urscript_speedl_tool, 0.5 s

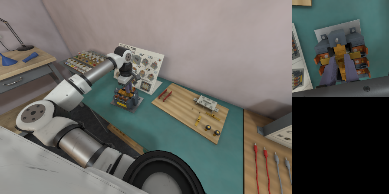R -106 423 457, 0 100 0, -43 0 -90, 17. Base. Head 20 47. Camera 551, 0 73 68, 100 0 0

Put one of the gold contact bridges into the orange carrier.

speedl(in_tool([-0.003, 0.002, 0.005, 0.00, 0.00, 0.00]), a=5)
rq_move(233)
set_base([0.000, 0.000, 0.000])
set_head([0.00, 0.00])
